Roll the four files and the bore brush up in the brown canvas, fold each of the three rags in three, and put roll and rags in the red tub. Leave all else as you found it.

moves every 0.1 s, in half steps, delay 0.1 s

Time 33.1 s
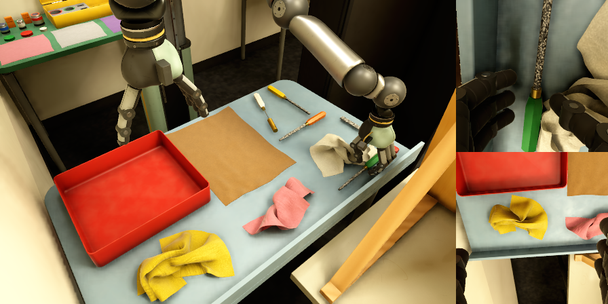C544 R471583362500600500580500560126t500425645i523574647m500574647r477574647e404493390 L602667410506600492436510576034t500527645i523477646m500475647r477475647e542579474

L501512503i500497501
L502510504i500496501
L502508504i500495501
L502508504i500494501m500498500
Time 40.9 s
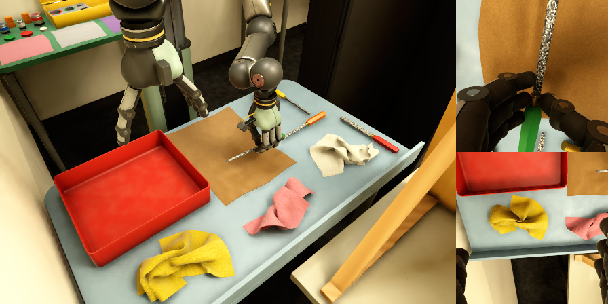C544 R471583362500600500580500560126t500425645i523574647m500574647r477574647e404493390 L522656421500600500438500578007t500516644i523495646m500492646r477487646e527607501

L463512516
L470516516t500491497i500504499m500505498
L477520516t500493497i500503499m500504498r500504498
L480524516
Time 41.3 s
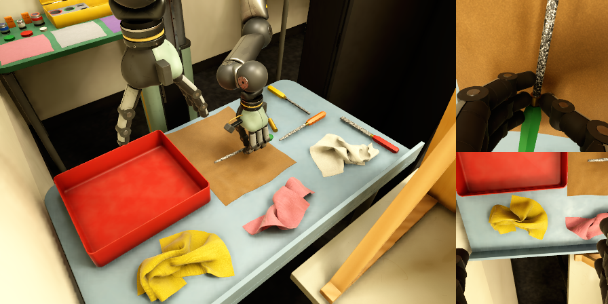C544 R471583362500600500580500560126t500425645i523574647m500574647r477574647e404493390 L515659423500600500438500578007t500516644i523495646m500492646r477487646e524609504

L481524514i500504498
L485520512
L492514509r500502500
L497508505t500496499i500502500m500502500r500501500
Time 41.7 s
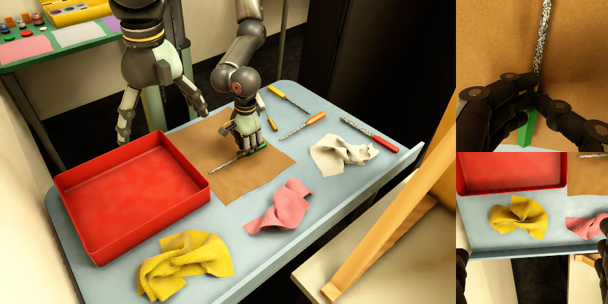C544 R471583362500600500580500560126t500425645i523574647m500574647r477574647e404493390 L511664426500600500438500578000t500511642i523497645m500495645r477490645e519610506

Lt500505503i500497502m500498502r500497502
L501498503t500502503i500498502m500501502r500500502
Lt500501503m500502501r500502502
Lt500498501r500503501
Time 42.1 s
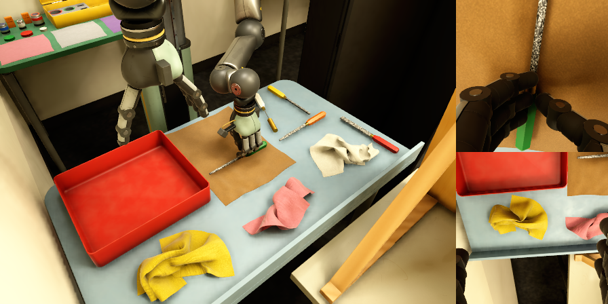C544 R471583362500600500580500560126t500425645i523574647m500574647r477574647e405493390 L510665426500600500438500578001t500513644i523496646m500494647r477490646e518611506

Lt500496500r500505500
Lt500495500r500505500
Lt500495500
L501498503t500499500i500501500r500501500
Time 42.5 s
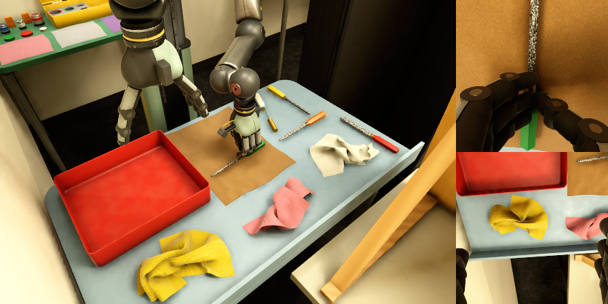C544 R471583362500600500580500560126t500425645i523574647m500574647r477574647e405493390 L511665426500600500438500578000t500510645i523496647m500495647r477495647e518611506

Lt500497498i500502499m500503498r500501499
Lt500496498r500501499
Lm500503499
Lt500497499
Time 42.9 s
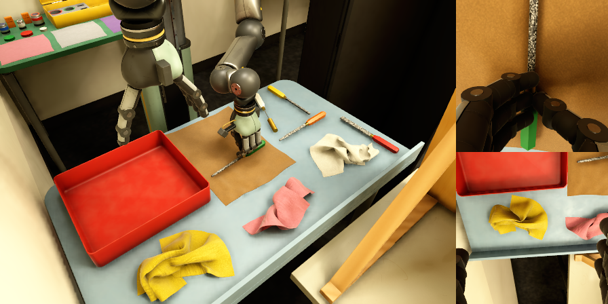C544 R471583362500600500580500560126t500425645i523574647m500574647r477574647e405493390 L511665426500600500438500578000t500509645i523497646m500494647r477496646e518611506

L506486506t500498499i500499500m500502499r500499500
L512470510t500499500i500497501m500501499r500498501
L522462514t500503500i500492501m500496499r500494501
L529460517t500501501i500496501m500499500r500497501e539498514
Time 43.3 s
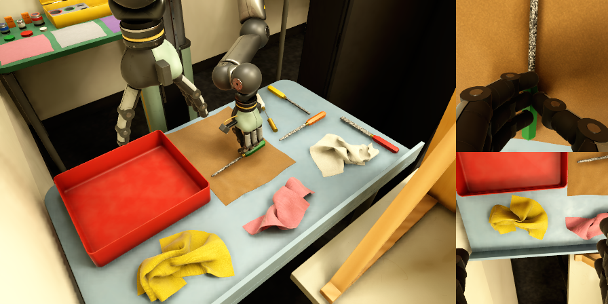C544 R471583362500600500580499560126t500425645i523574647m500574647r477574647e404493390 L512662427500600500438500578000t500508645i523497646m500494647r477496646e522610507

L536472522t500504500i500494500m500496500r500495500
L540486526t500501500i500498500m500499500r500498500
L548494532t500504500i500496500m500496500r500495500
L558496539500502500500t500501500i500499500m500499500r500499500e516508542
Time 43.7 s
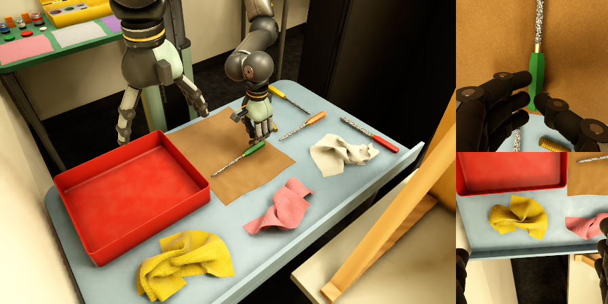C544 R471583362500600500580500560126t500425645i523574647m500574647r477574647e404493390 L519657431500600500438500578003t500511645i523491646m500490647r477491646e530610511

L564498545t500504500i500496500m500496500r500496500e512508547
L569498548t500501500i500499500m500499500r500499500
L573496549500502500500t500504500i500496500m500496500r500496500
L578498552t500501500i500499500m500499500r500499500
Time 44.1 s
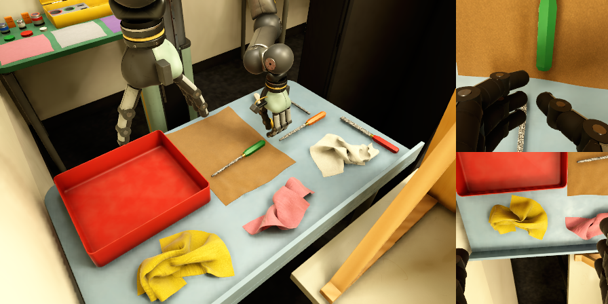C544 R471583362500600500580500560126t500425645i523574647m500574647r477574647e404493390 L535656441500600499438500579008t500514645i523488647m500488647r477488647e534612522

L578498552t500504500i500496500m500496500r500496500
L574498551500502500500t500501500i500499500m500499500r500499500
L570498551t500504500i500496500m500496500r500496500
L565498547t500501500i500499500m500499500r500499500e517498525
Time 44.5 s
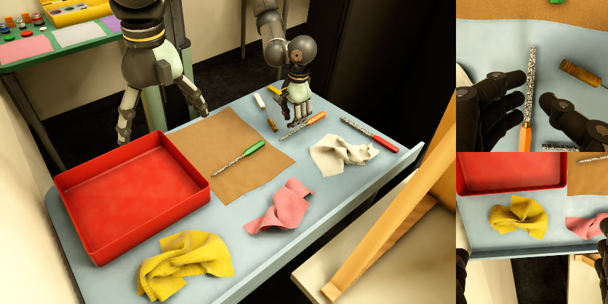C544 R471583362500600500580500560126t500425645i523574647m500574647r477574647e404493390 L550656450499600499440500580014t500516645i523485647m500485647r477485647e537612531

L561498543501500498500t500504500i500496500m500496500r500496500e516496520
L552500537t500507500i500494500m500494500r500494500
L544504534t500509500i500492500m500492500r500492500
L541510532
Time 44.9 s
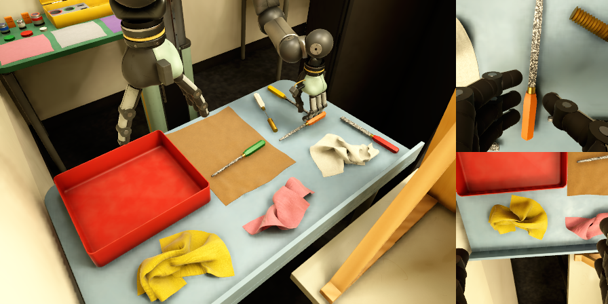C544 R471583362500600500580500560126t500425645i523574647m500574647r477574647e404493390 L563656459500600500440500580021t500520645i523481647m500481647r477481647e539612537

L538518530i500496500
L534524528
L527520520
L517516514
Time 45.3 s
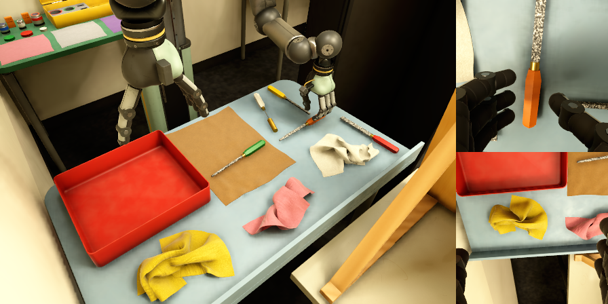C544 R471583362500600500580500560126t500425645i523574647m500574647r477574647e404493390 L572660466500600500440500580034t500527645i523475647m500475647r477475647e536613539

L509508508
hold
hold
hold
hold
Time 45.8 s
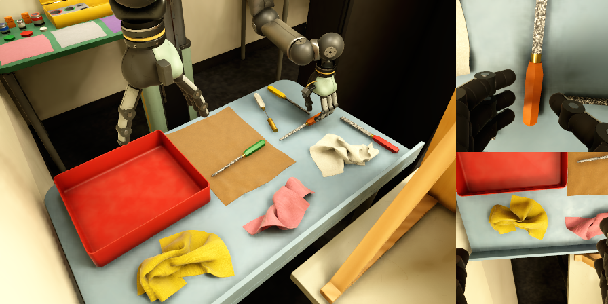C544 R471583362500600500580500560126t500425645i523574647m500574647r477574647e404493390 L574662467500600500440500580034t500527645i523475647m500475647r477475647e534614539

L500500500
hold
L500500500
hold
hold
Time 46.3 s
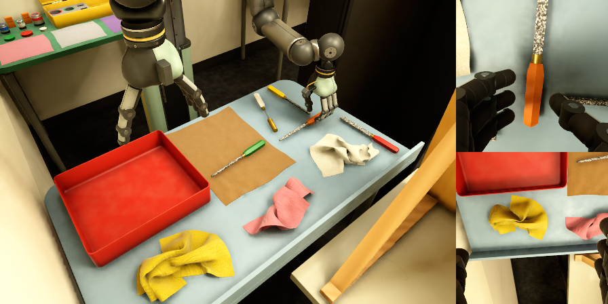C544 R471583362500600500580500560126t500425645i523574647m500574647r477574647e404493390 L574662467500600500440500580034t500527645i523475647m500475647r477475647e534614539

L497502501
L497508501
L494516501
L494520501
L494520501
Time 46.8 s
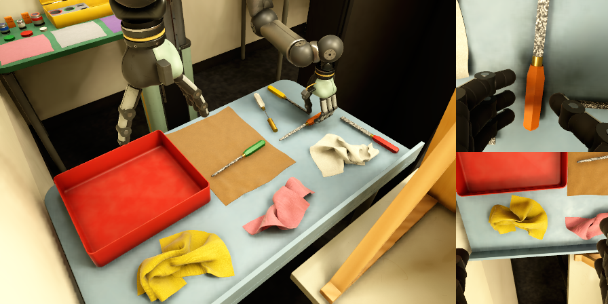C544 R471583362500600500580500560126t500425645i523574647m500574647r477574647e404493390 L573664467500600500440500580034t500527645i523475647m500475647r477475647e532614538

L496516502
L496514502
L501512503
L501510503
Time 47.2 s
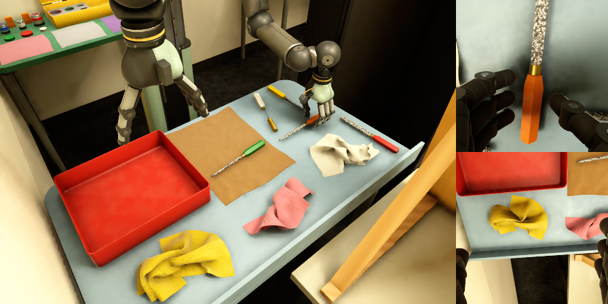C544 R471583362500600500580500560126t500425645i523574647m500574647r477574647e404493390 L573668467500600500440500580034t500527645i523475647m500475647r477475647e528615536

L499508502
L499506502
hold
hold
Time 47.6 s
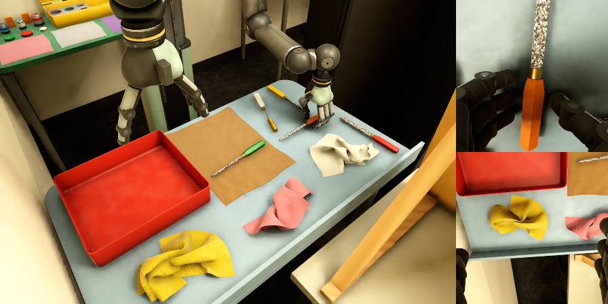C544 R471583362500600500580500560126t500425645i523574647m500574647r477574647e404493390 L573670467500600500440500580034t500527645i523475647m500475647r477475647e526615535

Lt500498500i500502500m500502500r500502500
L499498502t500495500i500505500m500506500r500505500
hold
Lt500495500i500505500m500506500r500505500
Lt500495500i500505500m500506500r500505500
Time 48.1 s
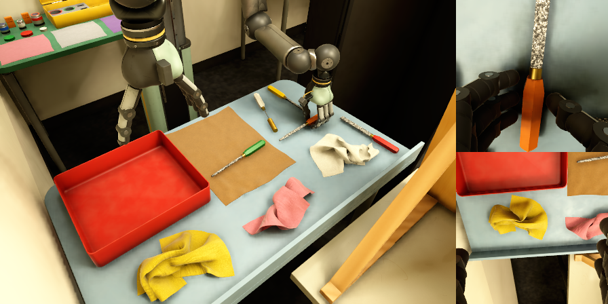C544 R471583362500600500580500560126t500425645i523574647m500574647r477574647e404493390 L573670467500600500440500580025t500523645i523479647m500480647r477479647e527615535

Lt500495500i500505500m500506500r500505500
L501498503t500499500i500505500m500501500r500505500
L501492503i500505500r500501500
L501484503i500505500
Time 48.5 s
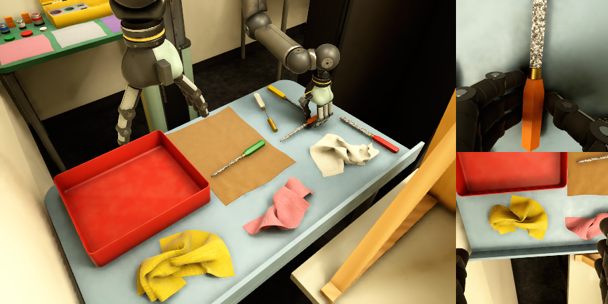C544 R471583362500600500580500560126t500425645i523574647m500574647r477574647e404493390 L573670467500600500440500580021t500521646i523485647m500483647r477484647e527615535

L499478502i500506499e526494505
L499474502t500494498i500501499m500504499r500504499
L492476497t500490497i500501499m500506498r500506498
L482478495t500488496i500503499m500507498r500507498
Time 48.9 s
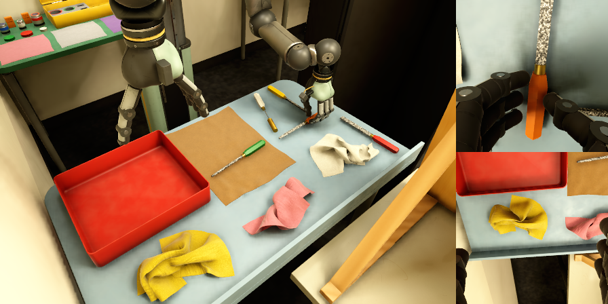C544 R471583362500600500580500560126t500425645i523574647m500574647r477574647e404493390 L572665467500600500440500580017t500519645i523489646m500484647r477485647e531614537

L469480489i500504498
L458480484t500502502i500501501m500501501r500500501
L452484482t500501502i500502501m500502501r500502501
L447490482m500503501r500502501
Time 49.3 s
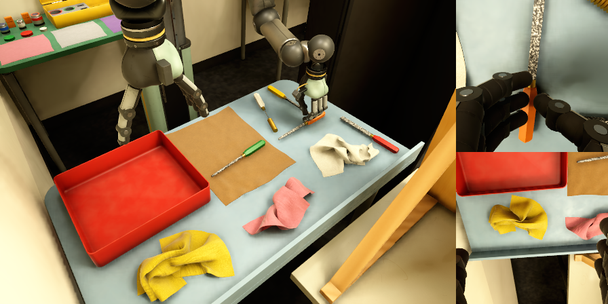C544 R471583362500600500580500560126t500425645i523574647m500574647r477574647e404493390 L565661464500600500440500580005t500512643i523490646m500489646r477489646e534613539

L442496479t500498501i500504500m500504500r500504500
L439498476t500497501i500505500m500505500r500504500
L431500474t500497501m500504500r500504500
L424500469t500496500m500503500r500504500e499500476
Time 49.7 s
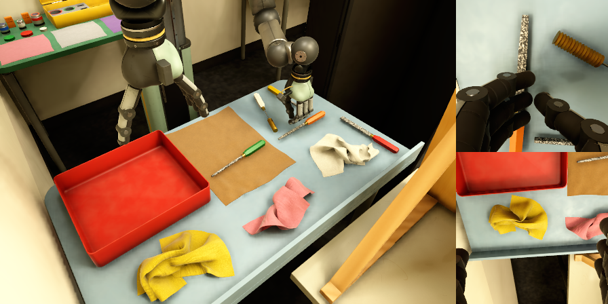C544 R471583362500600500580500560126t500425645i523574647m500574647r477574647e404493390 L552661459500600500440500580000t500511645i523494647m500494647r477493646e535613539

L418500465t500495500i500501500
L415502465t500496498i500502499m500503499
L415502465t500496498
L419502466m500504499
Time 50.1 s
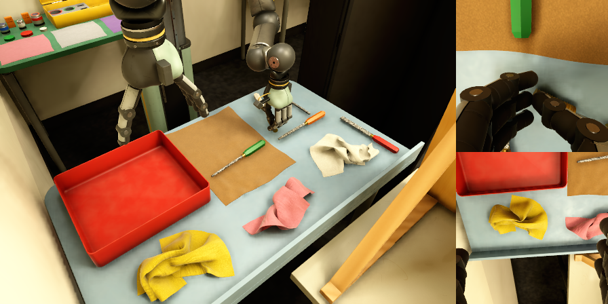C544 R471583362500600500580500560126t500425645i523574647m500574647r477574647e405493390 L534661451500600500440500580000t500508645i523497646m500494647r477496646e534613533

L427504469
L434504473t500497499
L447504479
L461504483
